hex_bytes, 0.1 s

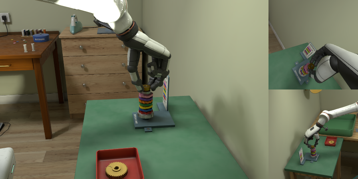R 37 321 795, -1 100 -1, 86 1 52, 21, tips 21 46 174, 32 90 176, 8 86 174, -14 57 90, -30 56 81. Base. Camera 454, 0 39 92, 100 1 0

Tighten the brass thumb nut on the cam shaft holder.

8048078017F87F76BDB588047EC8067FD80C807800800800800800800800800800800800800
